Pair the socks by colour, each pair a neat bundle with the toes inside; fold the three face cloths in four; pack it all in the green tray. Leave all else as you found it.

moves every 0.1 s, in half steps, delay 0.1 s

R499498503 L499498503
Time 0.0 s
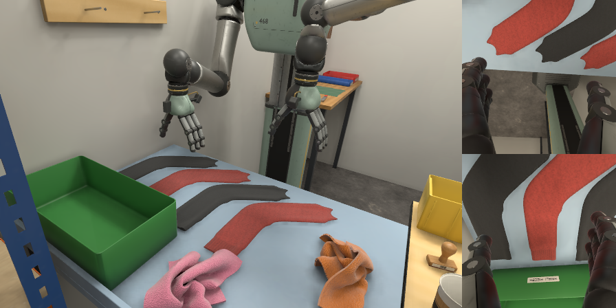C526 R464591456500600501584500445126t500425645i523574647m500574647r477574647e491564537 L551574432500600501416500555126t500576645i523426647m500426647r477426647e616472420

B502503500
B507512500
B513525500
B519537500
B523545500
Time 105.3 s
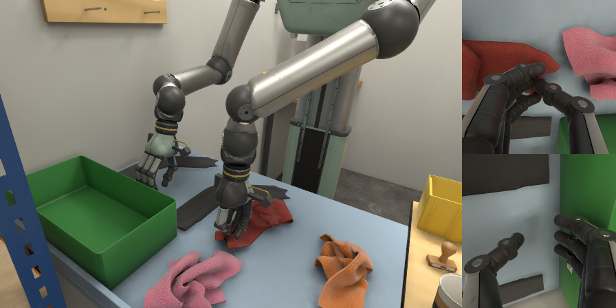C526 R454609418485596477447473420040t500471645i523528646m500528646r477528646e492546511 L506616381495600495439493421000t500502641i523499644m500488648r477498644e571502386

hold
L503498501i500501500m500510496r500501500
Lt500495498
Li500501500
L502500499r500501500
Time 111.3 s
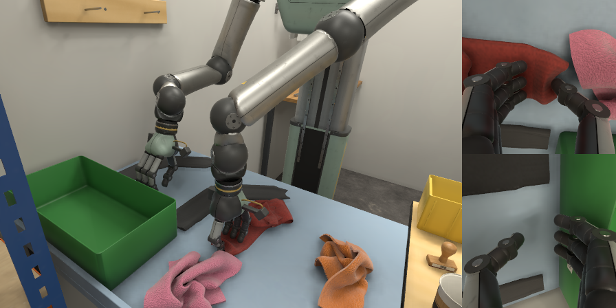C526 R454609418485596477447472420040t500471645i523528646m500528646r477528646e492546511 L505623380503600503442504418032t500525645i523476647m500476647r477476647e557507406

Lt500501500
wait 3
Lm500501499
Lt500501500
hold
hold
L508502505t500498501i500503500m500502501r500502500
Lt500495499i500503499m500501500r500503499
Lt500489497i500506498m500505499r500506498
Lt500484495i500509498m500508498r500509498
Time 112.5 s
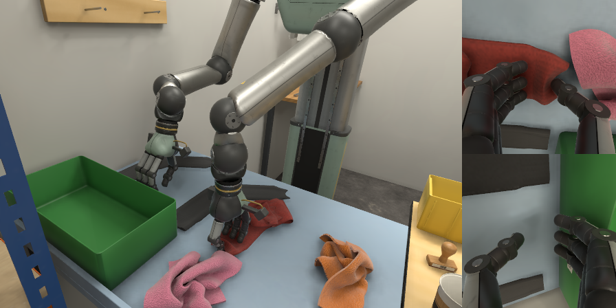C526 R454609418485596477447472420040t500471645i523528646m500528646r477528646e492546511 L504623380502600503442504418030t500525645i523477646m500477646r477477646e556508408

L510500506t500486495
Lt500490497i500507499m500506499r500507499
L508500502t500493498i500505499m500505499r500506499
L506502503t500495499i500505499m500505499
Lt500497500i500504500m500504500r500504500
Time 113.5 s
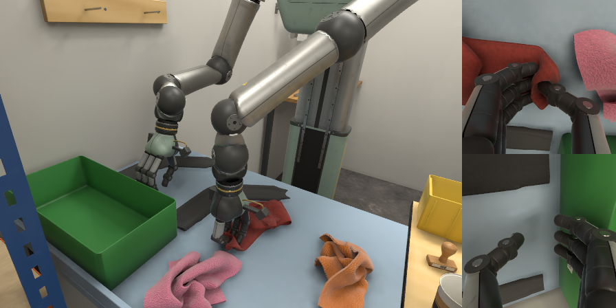C526 R454609418485596477447472420040t500471645i523528646m500528646r477528646e492546511 L505623381503600503442504418003t500507641i523490644m500487645r477490644e557508406

Lt500494498m500506499r500503500
L508502505i500503500
Lr500502500
L508502505t500494498m500507499r500502500
Lt500493497i500502499r500503499
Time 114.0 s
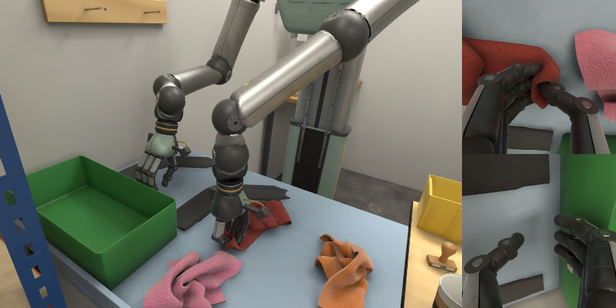C526 R454609418485596477447472420040t500471645i523528646m500528646r477528646e492546511 L505623381503600503442504418001t500506641i523493644m500488645r477493644e558507404

L508502505i500502499
Li500503499m500507498
L508502505t500492497
Lr500501500
hold
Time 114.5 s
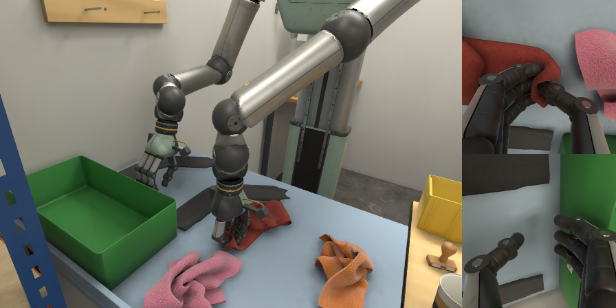C526 R454609418485596477447472420040t500471645i523528646m500528646r477528646e492546511 L505623381503600503442504418001t500507641i523495644m500488645r477495643e559507403

Lm500508498r500501500
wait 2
L511498507498502501500t500492496r500502500
L511490507497504502500
L510480506494504506500
L511470507493504509500t500492496i500502500m500509497
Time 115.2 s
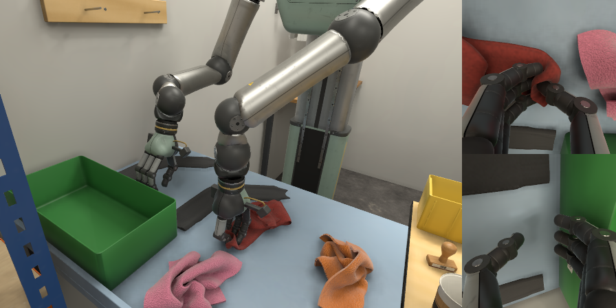C526 R454609418485596477447473420040t500471645i523528646m500528646r477528646e492546511 L506622382502600502441503419001t500506642i523496644m500487646r477496644e563507397

L513468511493506509500m500510497
L513468513491508508500
L514472515491508508500
L515474514493510509500t500492497
L519474517493512509500r500501500
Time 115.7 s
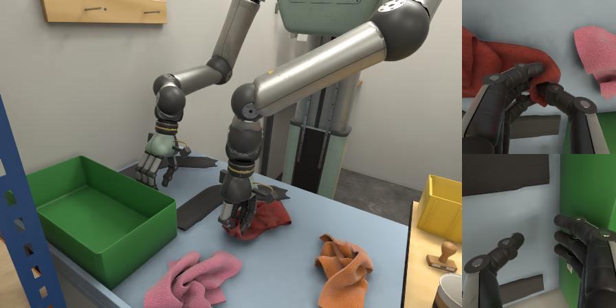C526 R454609418485596477447472420040t500471645i523528646m500528646r477528646e492546511 L508616384495600495437493423001t500505641i523497644m500487646r477497644e575502383

L521476520493514509500i500501500
L522476522493514509500t500491496m500511497
L524476521493514509500i500502500r500502500
L522480522494514510500m500512496r500502499
L523482523493514509500t500491496
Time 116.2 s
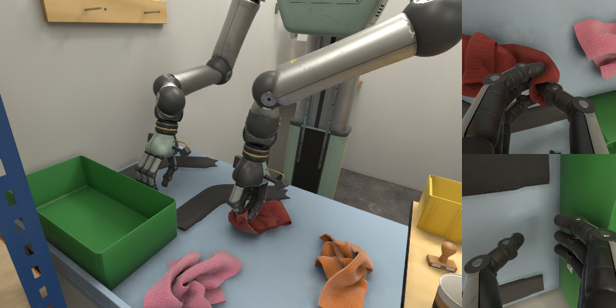C526 R454609418485596477447473420040t500471645i523528646m500528646r477528646e492546511 L514608389486598489429482432000t500504642i523498644m500486647r477498644e585499376

L525486522493514509500r500502499
L527490521493514509500m500513496
L527496521493514509500i500501500
L527500521494514510500t500490495
L528504520494514510500i500502499
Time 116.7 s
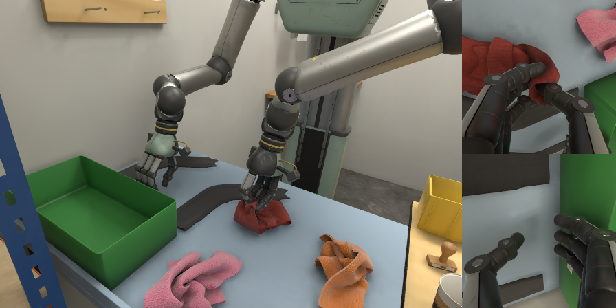C526 R454609418485596477447473420040t500471645i523528646m500528646r477528646e492546511 L520605395476596485422472444000t500504642i523499644m500486648r477499643e593498371

L531506521494516510500m500514495r500501500
L530508519494516510500
L532508518494516510500
L531510517494516510500
L530512515494516510500
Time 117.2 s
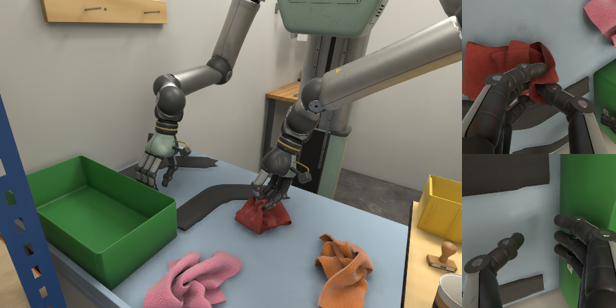C526 R454609418485596477447473420040t500471645i523528646m500528646r477528646e492546511 L527607400465592485418462457000t500504642i523500643m500486648r477500643e602498369

L527512514495512508500
L527514514495510508500e536516502
L526518513497508506500e548528507
L528520512499508505500e547530509
L526520508497508506500e544528511
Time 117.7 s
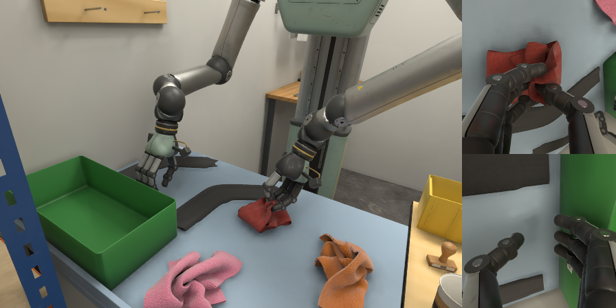C526 R454609418485596477447473420040t500471645i523528646m500528646r477528646e492545511 L534611404457589485417454468000t500504642i523500643m500486648r477500643e612501369

L523520507497506506500e539526512
L517518506498504504500e530522512
L514514504499504503500e522516510
L506506503499502503500e512508505
hold
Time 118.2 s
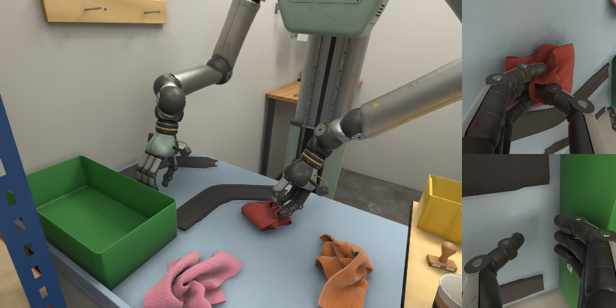C526 R454609418485596477447472420040t500471645i523528646m500528646r477528646e492545511 L539616405452587486417450473000t500504642i523500643m500486648r477500643e621507372

hold
hold
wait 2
L498500501
L497502499
hold
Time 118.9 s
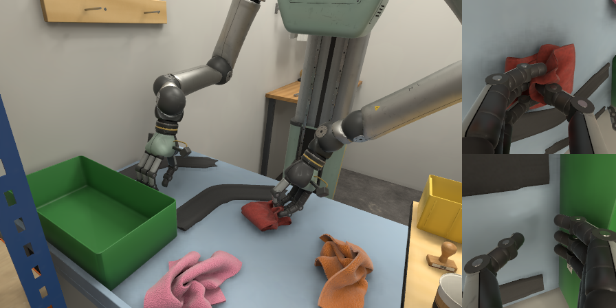C526 R454609418485596477447472420040t500471645i523528646m500528646r477528646e492546511 L539617405452587486418450474000t500504642i523500643m500486648r477500643e622508372

hold
L500498504500498500500
L500500507
L499500510500496500500
L500500512500494500500
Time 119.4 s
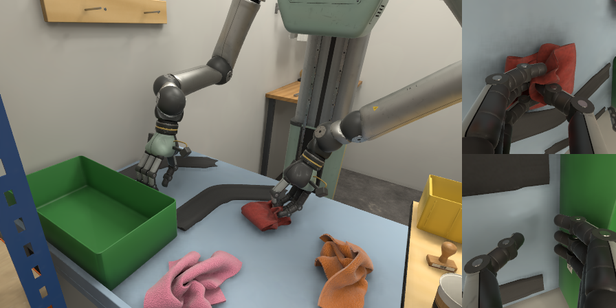C526 R454609418485596477447473420040t500471645i523528646m500528646r477528646e492546511 L539617406452587485418450473000t500504642i523500643m500486648r477500643e621509372

L501500513500494500500
L500502512500494500500
L500502512500494500500
L501500509
hold
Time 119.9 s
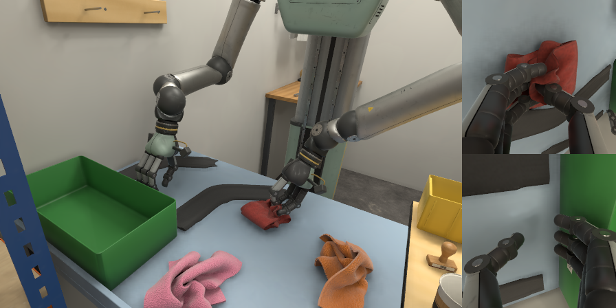C526 R454609418485596477447473420040t500471645i523528646m500528646r477528646e492546511 L538618409453587483419450468000t500504642i523500643m500486648r477500643e620511374

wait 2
Lt500492496i500499500m500512495r500499500
Lt500502499i500492502m500506497r500492502
Lt500512502i500484503m500498498r500485503
Lt500515503i500483504m500496499r500483503
Lt500516503i500488502m500495499r500488502
Lt500510502
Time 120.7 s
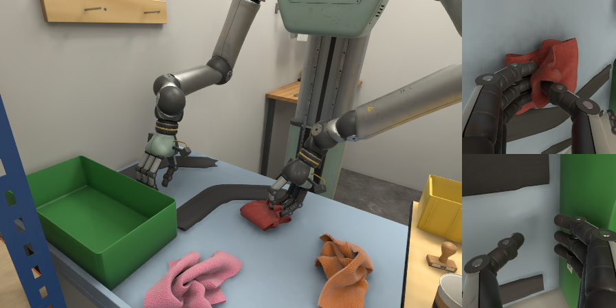C526 R454609418485596477447472420040t500471645i523528646m500528646r477528646e492546510 L538618409453587483419450468008t500511643i523488646m500486646r477488646e620511374

Lt500505500m500498500
Lt500501500
Li500499500r500499500
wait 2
L504500502
L509502504501500497500
L513502506500500496500
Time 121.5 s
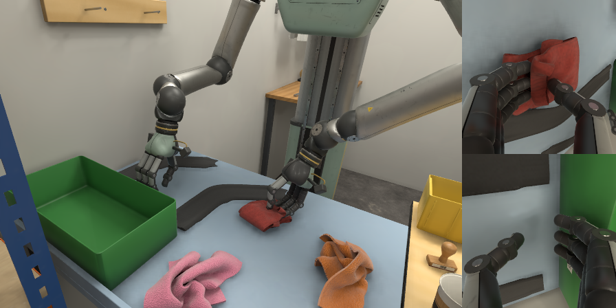C526 R454609418485596477447473420040t500471645i523528646m500528646r477528646e492546511 L539618409454587483419451468020t500520645i523482647m500482646r477483647e620511374

L516502507501498495500
L518502508501498495500r500499500
L520502507501500495500
L520500507503500494500r500498500
L520500507502500492500
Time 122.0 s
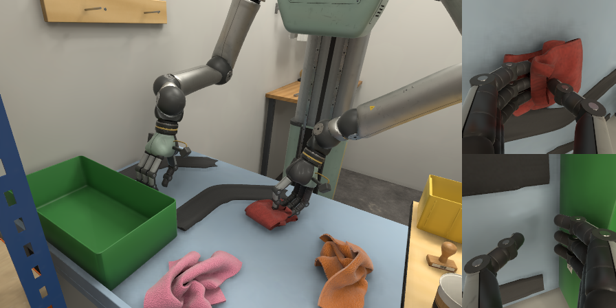C526 R454609418485596477447473420040t500471645i523528646m500528646r477528646e492546511 L543618410458589484417455467020t500520645i523482647m500482646r477483646e622511374

L521500508502500492500
L521498508503500494500
L522496510504500491500r500498501
L524492509503500489500
L523478512505500488500
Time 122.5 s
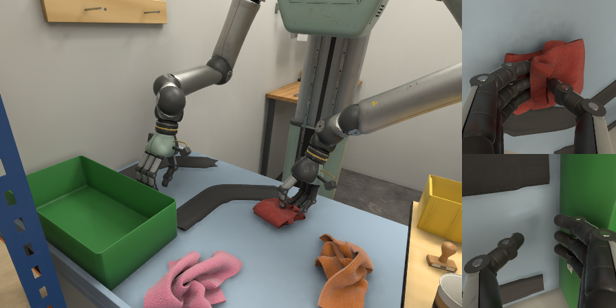C526 R454609418485596477447473420040t500471645i523528646m500528646r477528646e492546510 L549618413465593487414463465020t500520645i523482647m500482646r477482646e624511374

L524464514506500487500r500499500
L526460508505500485500r500501500
L525462499505500485500
L529466490506500483500
L535470481507500480500
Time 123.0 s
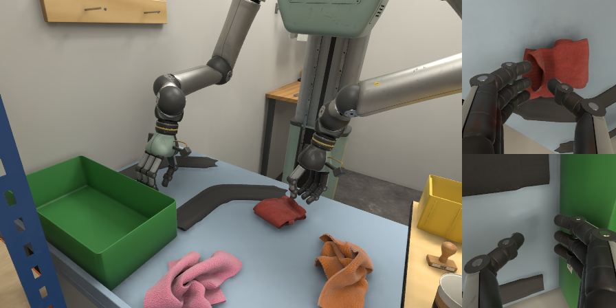C526 R454609418485596477447472420040t500471645i523528646m500528646r477528646e492546510 L556609414477597492410476464020t500520645i523482647m500482646r477482647e626508372

L544474472507500480500
L551476468508500482500
L556478465506498483500e518462483
L556482465504500484500
L547488470504500486500
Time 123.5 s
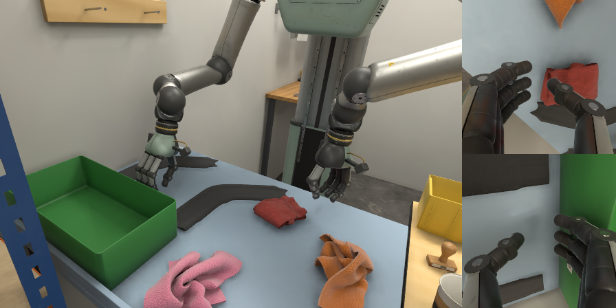C526 R454609418485596477447472420040t500471645i523528646m500528646r477528646e492546510 L568603407492600497408492463020t500520645i523482647m500482646r477482647e629501368

L536492479504500491500
L519494489
L507498496501500497500
hold
L499498503
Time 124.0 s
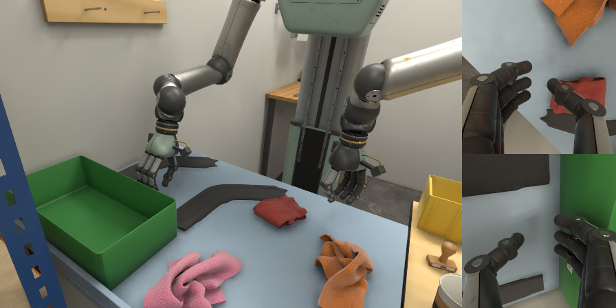C526 R454609418485596477447473420040t500471645i523528646m500528646r477528646e492545511 L576602401500600500407500463020t500520645i523482647m500482646r477482647e633496367

hold
hold
Re519508493 L501500502
Re541514490
R503498501e548514490
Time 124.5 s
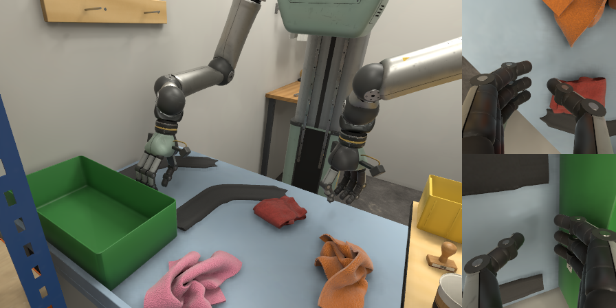C526 R454609418485596477447473420040t500471645i523528646m500528646r477528646e494546510 L576602402500600499407500463020t500520645i523482647m500482646r477482647e632497367

Re543510491
Re537508492
Re534506491
Re524504493
hold
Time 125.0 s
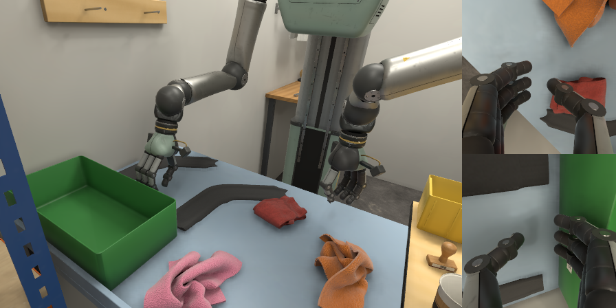C526 R454609418485596477447473420040t500471645i523528646m500528646r477528646e506549508 L576602402500600500407500463020t500520645i523482647m500482646r477482647e632497367

hold
R512496500498502501500t500499500i500501500m500501500r500501500 L504496500
R528494497496504498500t500498500i500502500m500502500r500502500 L508496498
R545490494495506496500 L511494496
R557488490494506497500 L515494494
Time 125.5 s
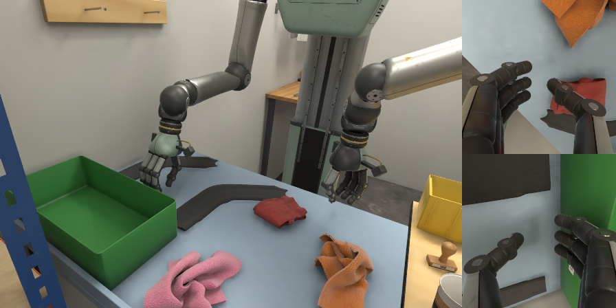C526 R458609417485596476445472421041t500470645i523529646m500529646r477529646e509550508 L577601401500600499407500463020t500520645i523482647m500482646r477482647e633496367

R564488490494508497500 L517494490
R568490490492508495500 L517494490
R569490492494508494500 L516492491
R568490493494508494500 L516492491
R570494493492508495500 L516494491
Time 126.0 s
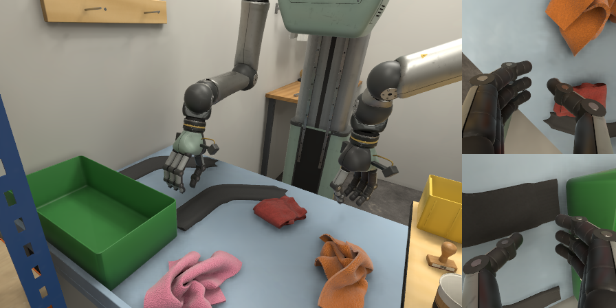C526 R474606414487595472439470426043t500469645i523530646m500530646r477530646e515550513 L581600398500600500407500463020t500520645i523482647m500482646r477482647e639494367

R570496493491510493500 L516494491
R571498495493510492500 L514494492
R570496496495510491500 L514496492
R568500497495510491500 L515496494
R570500496497510490500 L515496494
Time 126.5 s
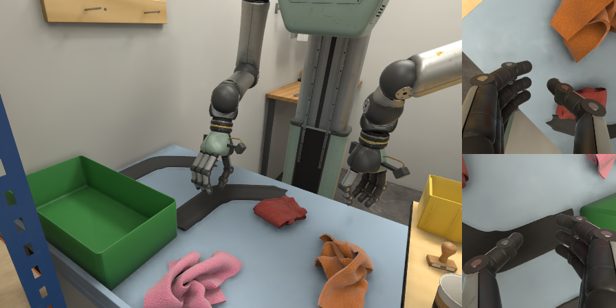C526 R495605412490594467430470435043t500469645i523530646m500530646r477530646e518550519 L585599395500600500407500463020t500520645i523482647m500482646r477482647e644492368

R569498499497510490500 L514496492
R569498499497510490500 L514496492
R570500501497510490500 L513496495
R572500500497510490500 L513496495
R571498502497510490500 L512496493
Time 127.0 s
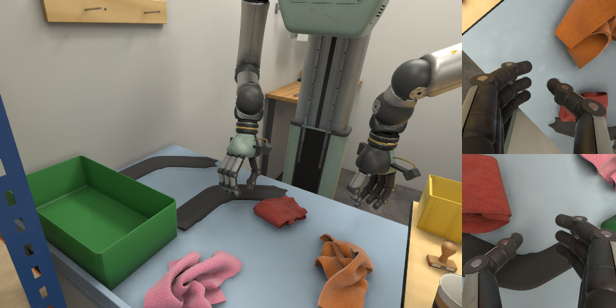C526 R514605410495594465422475443043t500469645i523530646m500530646r477530646e518550521 L589598393500600500407500463020t500520645i523482647m500482646r477482647e649490369

R569498503497510490500 L512496493
R565500504497510490500 L511498496
R560500504497510490500 L510498497
R549498504498506492500 L508498498
R534498503499504494500 L504498500
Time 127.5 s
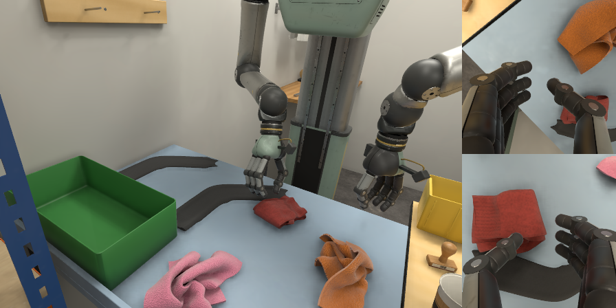C526 R531606410499593463415480451043t500469645i523530646m500530646r477530646e519550521 L592598391500600500407500463020t500520645i523482647m500482646r477482647e652488370

R518498503
hold
L499498503
hold
hold
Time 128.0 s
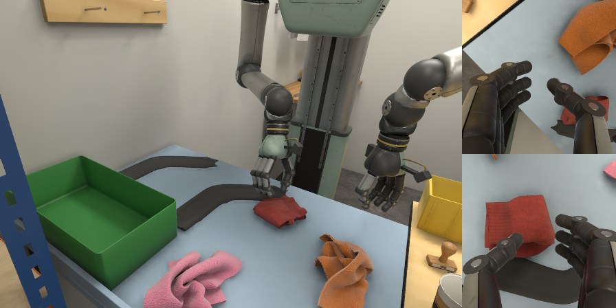C526 R535605411501593463414481452043t500469645i523530646m500530646r477530646e520550521 L592598390500600500407500463020t500520645i523482647m500482646r477482647e653488370

hold
R499500503
R498500504
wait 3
R504500502503502501500
R509502504505504501500
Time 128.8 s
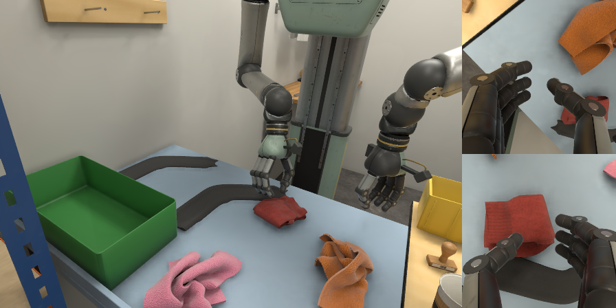C526 R535606411501593463414481452043t500469645i523530646m500530646r477530646e520550521 L592598390500600500407500463020t500520645i523482647m500482646r477482647e653488370

R516506504509506504500
R523510507510506506500
R525510506513508506500
R526510508515508505500
R525508506515508505500 L499498503
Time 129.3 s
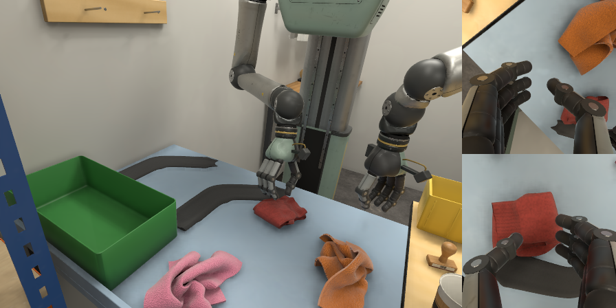C526 R539608412495596471412482456043t500469645i523530646m500530646r477530646e513550513 L592598390500600500407500463020t500520645i523482647m500482646r477482647e653488370

R525508506515508505500
R527510507515508505500
R526510508513508506500
R523508507513506506500
R520508507513506506500
